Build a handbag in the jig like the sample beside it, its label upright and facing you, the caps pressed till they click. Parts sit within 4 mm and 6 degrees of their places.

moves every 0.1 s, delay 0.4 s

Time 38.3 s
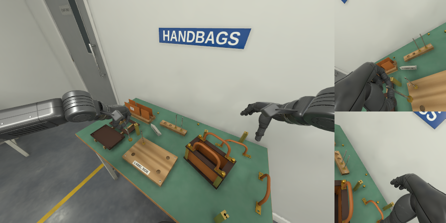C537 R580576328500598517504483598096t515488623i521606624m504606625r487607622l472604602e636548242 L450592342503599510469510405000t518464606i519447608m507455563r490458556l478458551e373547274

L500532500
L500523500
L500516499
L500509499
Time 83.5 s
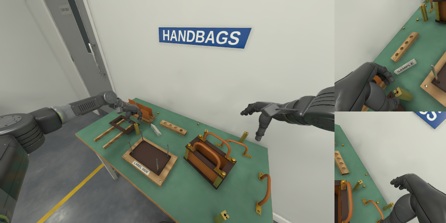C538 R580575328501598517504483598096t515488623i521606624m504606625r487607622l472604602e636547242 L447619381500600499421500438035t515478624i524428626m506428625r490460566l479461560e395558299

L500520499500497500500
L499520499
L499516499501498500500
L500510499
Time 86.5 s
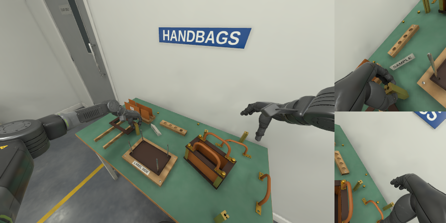C538 R580576328501599517504483598096t515488623i521606624m504606625r487607622l472604602e636547242 L447630381500600500424500435015t515469624i524439625m506438625r490460559l479460553e396564299

L500486499r500499499l500499499
L500471499e496484498
L500452500e495475498
L500443499e496471498
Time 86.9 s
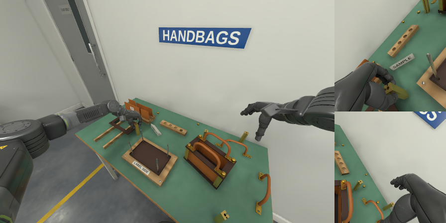C538 R580576328501599517504483598096t515488623i521606624m504606625r487607622l472604602e636547242 L447630381500600500424500435015t515469624i524439625m506438625r490459557l478459552e396563299

L499436499e497470498
L501435496
L507441487500499500500
L515448475500497500500
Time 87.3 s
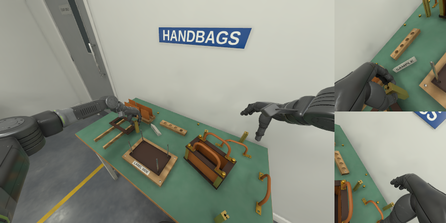C538 R580576328501599517504483598096t515488623i521606624m504606625r487607622l472604602e636547242 L448619381500600500424500435015t515469624i524439625m506438625r490458556l478458551e394556298

L522463460499495500500
L527477450499494500500e483478480
L531488445499493500500e486480482
L533491444500493500500e490482485
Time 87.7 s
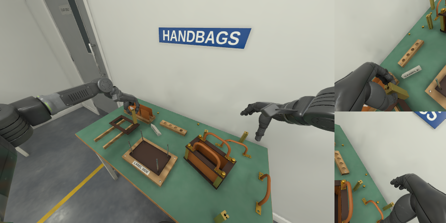C538 R580576328501599517504483598096t515488623i521606624m504606625r487607622l472604602e636547242 L449596379500600501424500435015t515469624i524439625m506438625r490458556l478458551e392546295

L533493445500493500500e493484488
L533493445500493499500e497486492
L532492445499493499500e502485496
L532493445499493500500e506484500
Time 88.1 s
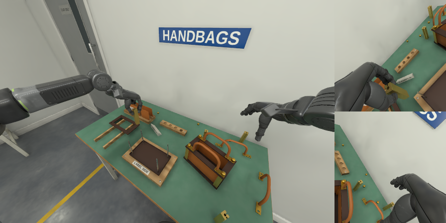C538 R580576328501599517504483598096t515488623i521606624m504606625r487607622l472604602e636547242 L460588361499600500430500429015t515469624i524439625m506438625r490458556l478458551e386538289

L532493445499493500500e512482504
L532494445499493500500e517479507
L530501449499493499500
L526510455500494500500
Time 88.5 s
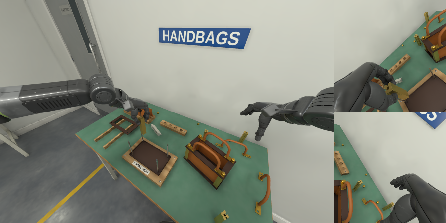C537 R580576328501598517504483598096t515488623i521606624m504606625r487607622l472604602e636547242 L471586343500600501436501423015t515469624i524439625m506438625r490458556l478458551e386534287

L517520470
L507524487499498500500
L500518498
hold
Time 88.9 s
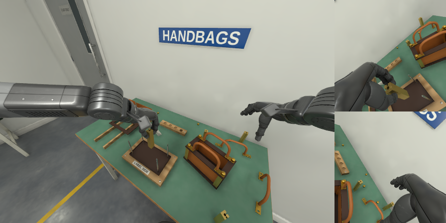C537 R580575328500598517504483598096t515488623i521606624m504606625r487607622l472604602e636547242 L483584322499600501443500418015t515469624i524439625m506438625r490458556l478458551e391526289

L499500500
hold
hold
hold
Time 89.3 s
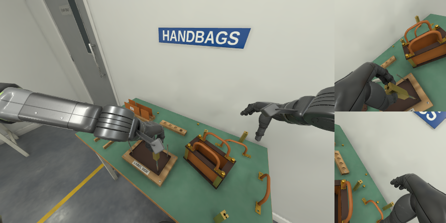C538 R580576328500599517504483598096t515488623i521606624m504606625r487607622l472604602e635547242 L487592315499600500446500416015t515469624i524439625m506438625r490458556l478458551e396528294

hold
L498500501
hold
L498500501
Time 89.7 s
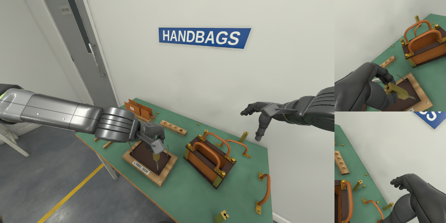C537 R580576328500598517504483598096t515488623i521606624m504606625r487607622l472604602e635547242 L488592315500600500446500416015t515469624i524439625m506438625r490458556l478458551e396528294

hold
L499499500
hold
L499499500501499499500
L498501500502497499500
